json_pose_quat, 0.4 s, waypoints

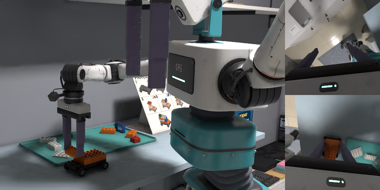R 423 -238 84, 0 0 -100, 48 -88 1, 62. L 372 427 428, 0 0 -100, 0 -100 0, 128. Base. Camera 537 1010 507, -26 -95 -18, -96 27 2
{"right": {"position": [0.423, -0.238, 0.084], "rotation": [0.002, 0.969, 0.249, 0.001], "gripper": 0.062}, "left": {"position": [0.372, 0.427, 0.428], "rotation": [0.000, -1.000, -0.001, -0.001], "gripper": 0.128}, "base": [0.000, 0.000, 0.000]}

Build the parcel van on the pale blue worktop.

{"right": {"position": [0.422, -0.239, 0.072], "rotation": [0.001, 0.969, 0.247, 0.000], "gripper": 0.052}}
